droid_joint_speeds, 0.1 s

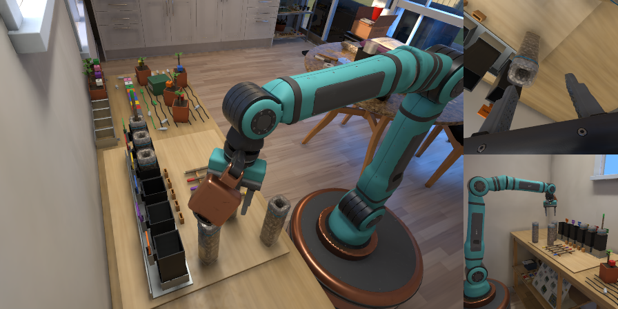R joints -22 1 94 7 75 -54, 648 269 1018, 12 17 -98, -96 26 -8, 63. Camera 696 626 1490, -9 -74 -67, -100 5 8

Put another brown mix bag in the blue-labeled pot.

[-0.01, -0.51, 0.55, 0.03, -0.34, 0.89, 0.42]
